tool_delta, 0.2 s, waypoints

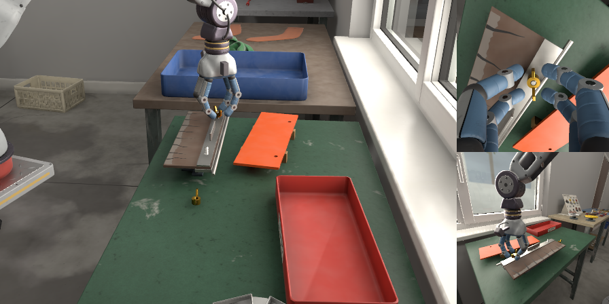R -28 459 1257, 0 100 0, 90 0 43, 22, tips 18 -19 147, 18 19 147, -18 19 147, -18 -19 147. Base. Camera 532, 0 42 91, 100 0 0

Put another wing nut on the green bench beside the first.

R500500501500500502490t500506500i500495500m500495500r500505500 B500500500
